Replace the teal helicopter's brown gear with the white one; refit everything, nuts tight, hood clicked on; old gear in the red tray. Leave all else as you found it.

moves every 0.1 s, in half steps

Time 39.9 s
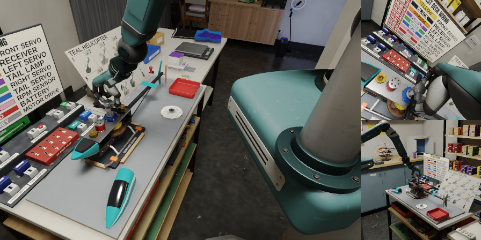C538 R447604397500600500413500550013t517527607i517567607m506544574e513475364

Rt500501499i501494499m500500498
Rt499504498i501492498m500500497
Rt500505498m500500497
R501484498t500506498m500500497
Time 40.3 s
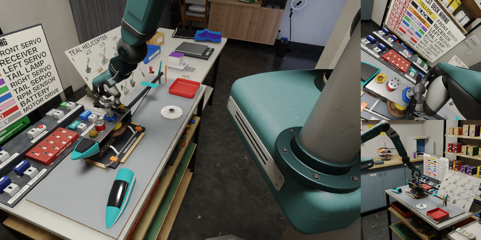C538 R447603397500600500413500550012t517527606i517565608m506544571e513475364

R501458498i501493497m500500497
R491452482502496501500t500505498m500500497
R475476452500490500500m500500497
R458506423500484500500
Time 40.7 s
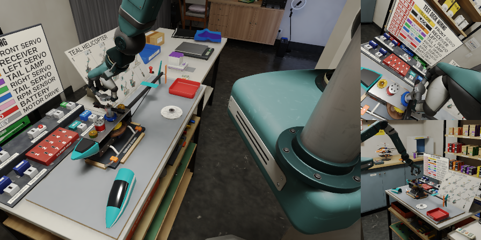C538 R445597393500600500412500547012t517527607i517565608m506544568e515470360

R444528401500478500500m500500497
R439540391500476500500
R437548387500476500500m500500497
R438554388499478502500
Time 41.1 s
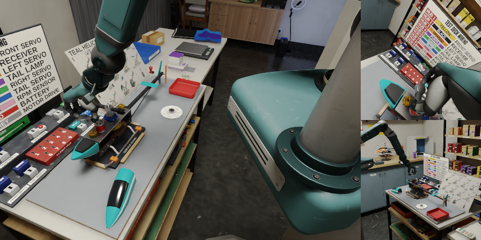C538 R433604372501600500405500532012t517527607i517565608m506544564e506477351

R440562389499478502500
R444568394499478502500m500501499
R446576398500480500500
R450586406499482502500
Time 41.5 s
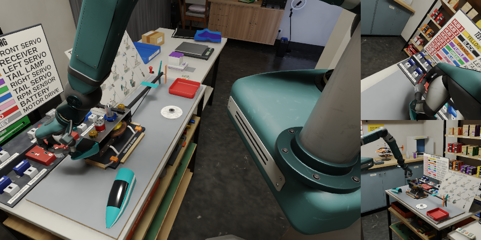C538 R422618351501600500401501517012t517527607i517565608m506545563e498491341

R455596416499484502500
R466600433499488502500
R477594455499492502500
R488580475
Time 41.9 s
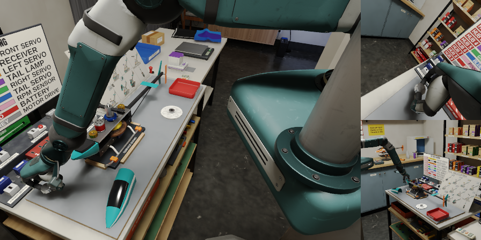C538 R414638337501600500400501508013t517527607i517565608m506545563e493512334

R495562489
R499538497
R500516500
hold
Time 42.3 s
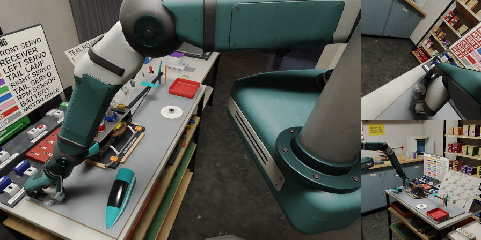C538 R413647336501600500400501508013t517527607i517565608m506545563e493522333

hold
Rt500504498i501494498
R500496500t500501499i500498499
Rt500499500i500501500
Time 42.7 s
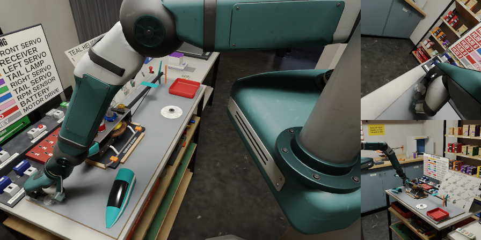C538 R413646336500600500400500508013t517527606i517566608m506545563e493522333

R500492500t500496500i500503500
R502482501t499494502i499505500
R502466501t498488501i499513499m500499505
R504444505499502502500t498492500i499510499m500499506
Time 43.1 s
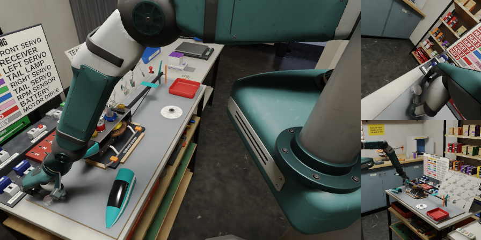C538 R414641336500600500400500508027t516518608i516575608m506544565e493518333

R507422514496508502500t500496499m500500506
R520406538490522508500i500501500m500500506
R535402562482536512500m500500505
R546410585475548515500m500500504
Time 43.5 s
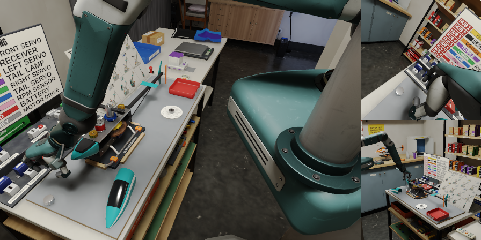C538 R418622345492599492404495526030t516516607i516578607m506544573e495499337

R555422598473554518500m500500502
R557436604471558521500
R559446605470558523500
R559454605469558525500
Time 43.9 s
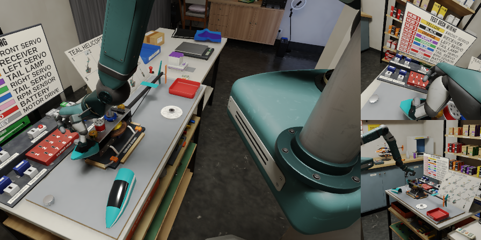C538 R429609365471593479423491564030t516516607i516578607m506544574e502485348

R562462605470558526500
R560468604471556529500
R558474603473554530500
R556482596474548528500
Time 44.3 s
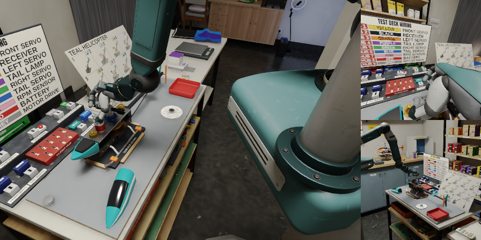C538 R439602385444580477455495589030t516516607i516578607m506544574e508480359

R549492581478542526500
R536508561485530519500
R522520539492518512500
R511516520496508507500
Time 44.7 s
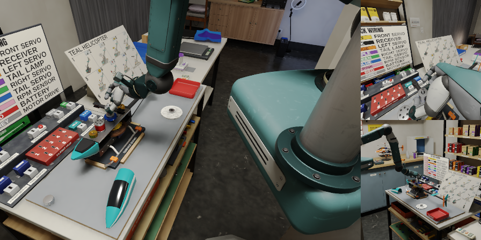C538 R445603396431570481473500596030t516516607i516578607m506544574e510483367

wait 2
R502500501
R502500501500500500500
hold
R502500501
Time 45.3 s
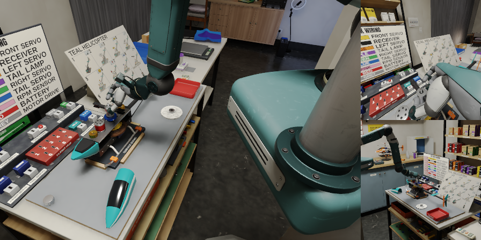C538 R445604396430569481474500597030t516516607i516578607m506544574e510484368

hold
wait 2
R499512502t500505499i500495500
R499524502
R502526501t500505499i500495500
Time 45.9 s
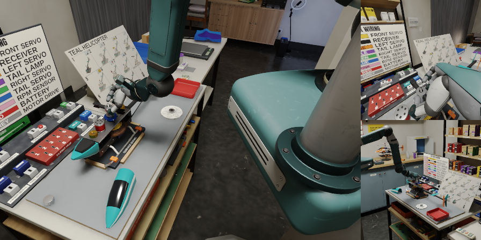C538 R445606396430569481474500597025t516520606i516575607m506544574e510487368

R502518501t501503500i501495500
R502510501i501495500
Ri501495500
Rt500501500i500495500
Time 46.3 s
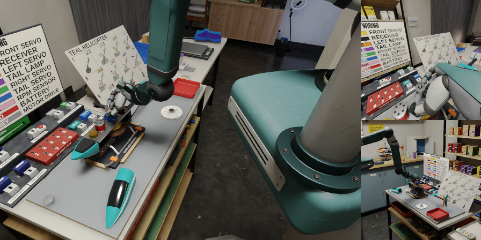C538 R445609397430569481474500597018t517523606i517568607m506544574e509489369

Rt500503500i500495500
Rt500504500i500495500
Rt500504500i500495500
Rt501504500i500501500
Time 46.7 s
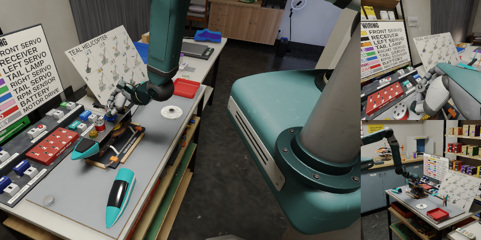C538 R445609397430569481474500597012t517526606i518564608m506544574e509489369

Rt500499500i500499500
Rt500501499i501496498m500500499
Rt500504498i501493497m500500497
Rt500506498i501492497
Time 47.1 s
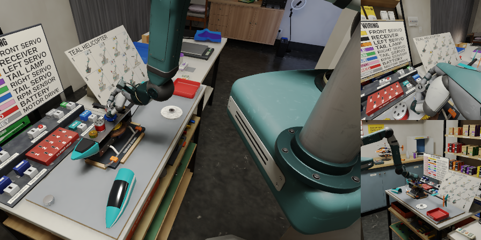C538 R445609397430569481474500597011t517527606i518563608m506544573e509489369

R501498498i501493497m500500497
R501492498t501506498i502492497m500500497
R500468500i502491496m500500497
R500440500m500500497
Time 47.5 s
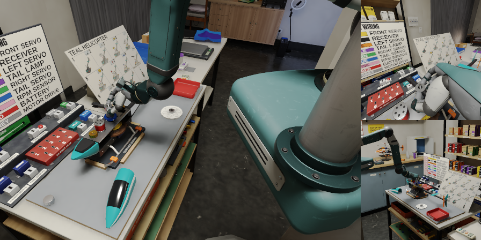C538 R445606397431569481474500597010t518529606i518564608m506544569e510487368

R500426500
R506430502500500500500m500500497
R525460512500504500500
R549496524500510500500m500500497
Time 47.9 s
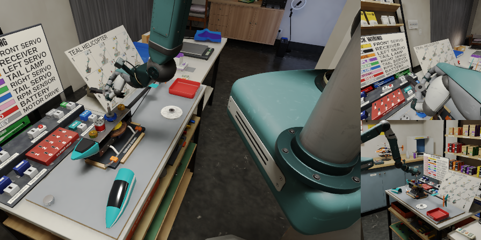C538 R447594398430569483475500597010t518529606i518564609m506544566e515475366

R570532536500514500500
R584554543500516500500
R589572544500518500500m500501499
R584580543500518500500
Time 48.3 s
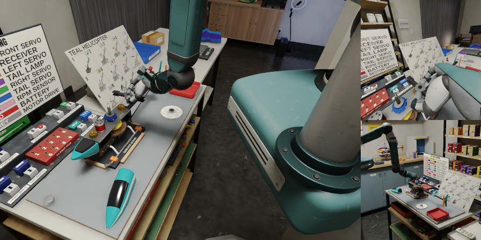C538 R463603406429569490486500599010t518529606i518564609m506544563e517482375

R578590541500518500500
R572596537500516500500
R560602529500514500500
R547602523500510500500
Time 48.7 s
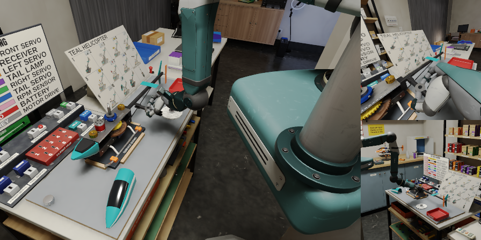C538 R477623413428569498497500600010t518529606i518564609m506545563e518501386

R532594517501508498500
R519580511
R511562505
R506544502
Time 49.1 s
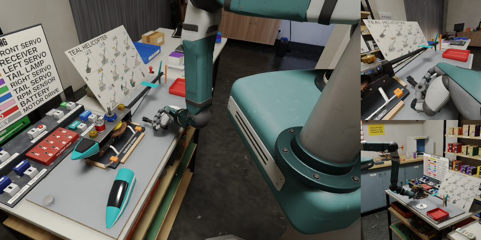C538 R481640415428570500500500600010t518529606i518564609m506545563e519518389

R503522502
hold
hold
hold
Rt500504498i501493497
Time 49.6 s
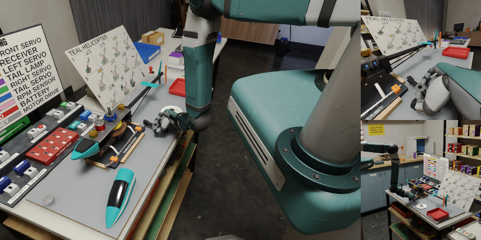C538 R482643416428570501501500600010t518529606i518564609m506545563e519521389

R500498500t500501499i500498499
R500496500t500499500i500501500
R500492500t500496501i500503500
R500480500t500494501i500505500
